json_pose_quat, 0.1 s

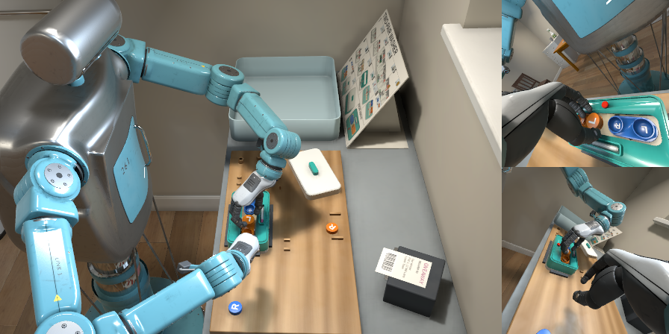R 419 -204 130, 0 25 -97, 42 88 23, 9, tips 15 29 124, 15 64 125, 6 44 74. L 416 -26 90, 0 0 -100, 76 65 0, 34, tips 17 -20 125, 25 -70 126, 5 -68 125. Base. Camera 513 -891 1067, -7 73 -68, 100 5 -5
{"right": {"position": [0.419, -0.204, 0.130], "rotation": [0.025, -0.215, -0.968, -0.123], "gripper": 0.009, "thumb": [0.015, 0.029, 0.124], "index": [0.015, 0.064, 0.125], "middle": [0.006, 0.044, 0.074]}, "left": {"position": [0.416, -0.026, 0.090], "rotation": [0.002, 0.416, 0.910, 0.001], "gripper": 0.034, "thumb": [0.017, -0.020, 0.125], "index": [0.025, -0.070, 0.126], "middle": [0.005, -0.068, 0.125]}, "base": [0.000, 0.000, 0.000]}

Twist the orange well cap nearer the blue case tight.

{"right": {"position": [0.419, -0.203, 0.130], "thumb": [0.016, 0.030, 0.124], "middle": [0.006, 0.044, 0.075]}, "left": {"position": [0.414, -0.026, 0.091], "rotation": [0.001, 0.208, 0.978, -0.001], "gripper": 0.035, "thumb": [0.016, -0.021, 0.125], "index": [0.024, -0.071, 0.126], "middle": [0.006, -0.070, 0.125]}}
